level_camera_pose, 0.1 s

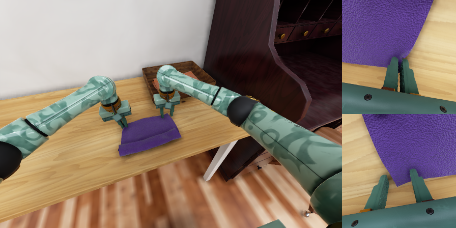R -20 444 430, -2 100 0, -95 -2 -31, 38. L -217 444 361, 7 100 3, -95 7 -31, 6. Base. Head -14 46. Camera 1239, 0 72 70, 100 0 0
R495611357498600500405498469038 L446611340507600503405507469006 B500500500 E500500

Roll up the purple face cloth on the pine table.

R495612357499600500405499469035 L446612340507600503405507469007 E501500
